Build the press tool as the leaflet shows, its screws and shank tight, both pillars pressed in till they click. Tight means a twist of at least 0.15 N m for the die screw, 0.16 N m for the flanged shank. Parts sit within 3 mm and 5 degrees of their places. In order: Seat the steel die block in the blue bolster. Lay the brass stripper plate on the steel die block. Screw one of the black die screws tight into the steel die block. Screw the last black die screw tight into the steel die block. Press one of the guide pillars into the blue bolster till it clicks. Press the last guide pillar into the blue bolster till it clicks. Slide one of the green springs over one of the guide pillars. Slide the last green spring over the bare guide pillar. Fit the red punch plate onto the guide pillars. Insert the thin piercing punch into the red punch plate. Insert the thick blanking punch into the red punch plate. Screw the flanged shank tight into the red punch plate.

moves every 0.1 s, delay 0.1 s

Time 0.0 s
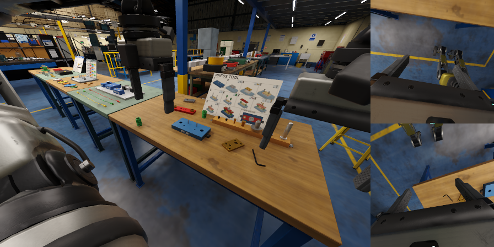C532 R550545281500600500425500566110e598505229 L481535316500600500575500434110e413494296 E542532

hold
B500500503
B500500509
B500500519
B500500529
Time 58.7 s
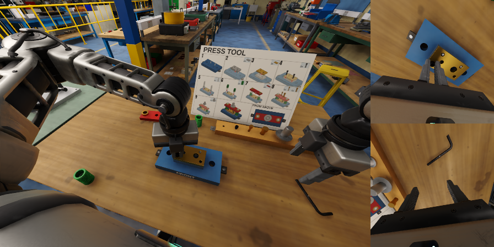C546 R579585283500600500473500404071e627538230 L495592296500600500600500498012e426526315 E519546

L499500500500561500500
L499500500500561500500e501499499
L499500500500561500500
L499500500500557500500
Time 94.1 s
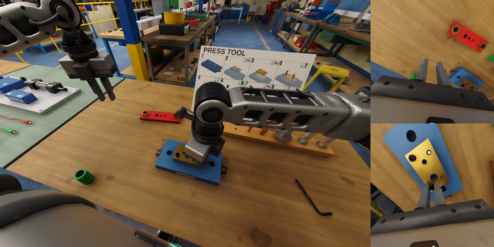C546 R513592291500600500555500584012e584538278 L437563331500600500600500510022e386527283 E519546

R500500500500548500500
R500500500500559500500
R500500500500561500500
R500500500500561500500
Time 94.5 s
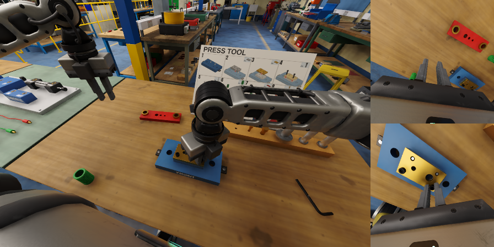C546 R513592291500600500591500540012e584538278 L437563331500600500600500510022e386527283 E519546

R500500500500561500500
R500500500500561500500e500499500
R500500500500561500500
R500500500500561500500
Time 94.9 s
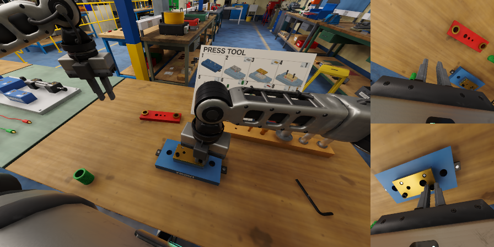C546 R513592291500600500583500444012e584539278 L437563331500600500600500510022e386527283 E519546

R500500500500561500500
R500500500500561500500
R500500500500561500500
R501500500500562500500
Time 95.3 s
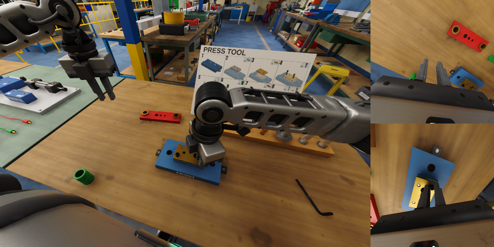C546 R513592291500600500519500402012e584541278 L437563331500600500600500510022e386527283 E519546

R501500500500562500500
R500500500500561500500e499502500
R500500500500561500500
R500500500500561500500
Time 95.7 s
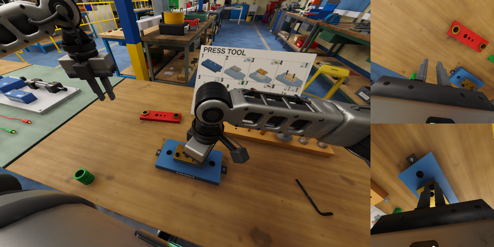C546 R513592291500600500427500432012e584543278 L437563331500600500600500510022e386527283 E519546

R500500500500561500500
R500500500500561500500
R500500500500561500500e499503500
R500500500500561500500
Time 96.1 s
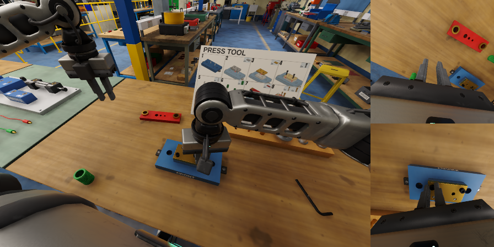C546 R513592291500600500400500503012e584546277 L437563331500600500600500510022e386527283 E519546

R500500500500562500500
R500500500500562501500
R500500500500558501500
R500500500500537500500
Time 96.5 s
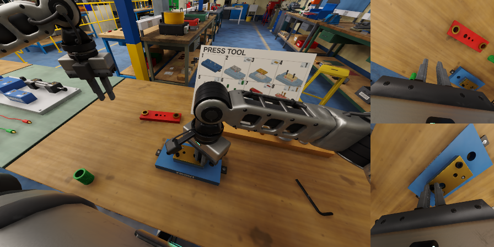C546 R513592291500600500449500586012e583549277 L437563331500600500600500510022e386527283 E519546

R500500500500515500500
hold
hold
R501500500500500500510
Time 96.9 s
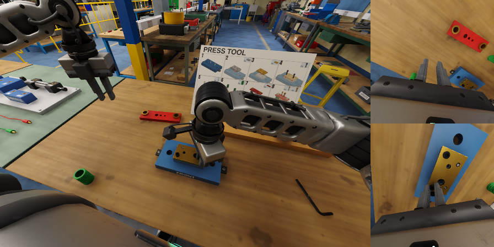C546 R513592291500600500469500595012e583549277 L437563331500600500600500510022e386527283 E519546

hold
hold
hold
R500498500
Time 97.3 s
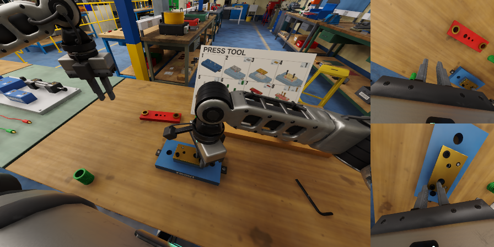C546 R514592291500600500469500595022e584549277 L437563331500600500600500510022e386527283 E519546

R500486500e500485503
R503472501500498500523e503468504
R518463505500491500500e517461497
R535461508500482500500e529462489
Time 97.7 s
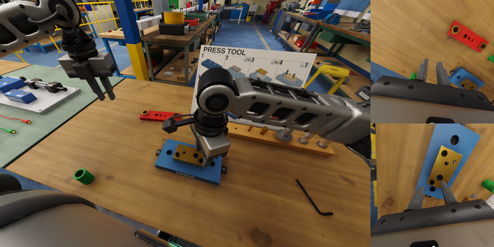C546 R515584291500600500466500594045e584543278 L437563331500600500600500510022e386527283 E519546

R549470511500475500500e538474479
R557482513500471500500
R561489514499468500500e540490469
R562492514499467499500e537488467
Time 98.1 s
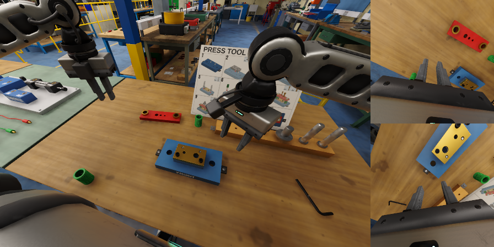C546 R536573296499600500434499575045e600532270 L437563331500600500600500510022e386527283 E519546

R562493514500467499500
R562494514500467500500
R562494515500467500500
R562494515500467499500
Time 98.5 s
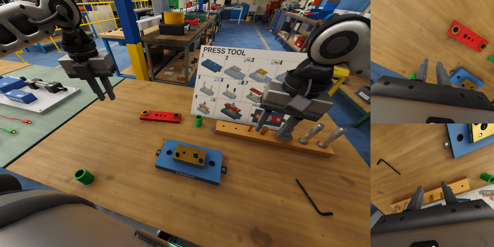C546 R563570303499600500407499536045e614530256 L437563331500600500600500510022e386527283 E519546

R562493514500467499500
R561493514501467500500
R562495514501467500500
R560497514500468499500e504496492
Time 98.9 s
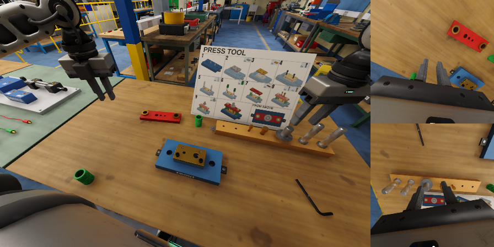C546 R589567309499600500401499489045e620530247 L437563331500600500600500510022e386527283 E519546

R553503513500472499500e502496496
R541509511500477499500
R525512506501486499500
R510511503501494499500
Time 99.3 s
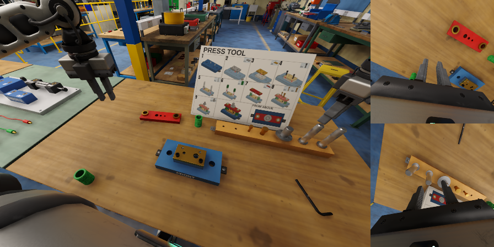C546 R610569314499600499411499454045e621530245 L437563331500600500600500510022e386527283 E519546

R502508501
R500505501
R500502501500500500500
hold
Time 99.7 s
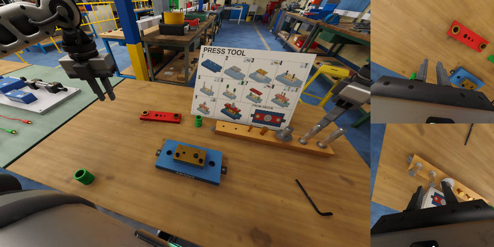C546 R612572314500600500413500452045e622531244 L437563331500600500600500510022e386527283 E519546

R499500500
hold
hold
hold
R500510500
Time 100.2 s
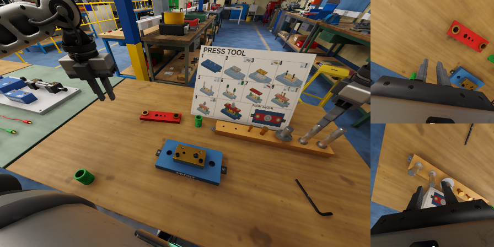C546 R611572314500600500413500451045e621532244 L437563331500600500600500510022e386527283 E519546

R500522500
R500533500500499500500
R500539500
R499539500
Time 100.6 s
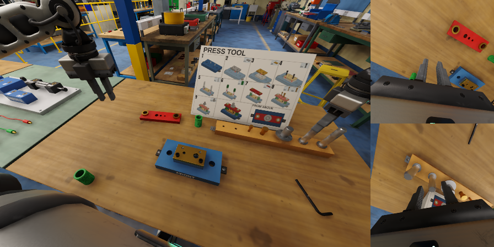C546 R611580314500600500413500451045e622535243 L437563331500600500600500510022e386527283 E519546

R499534500
R500523500
R500514500
R500506500
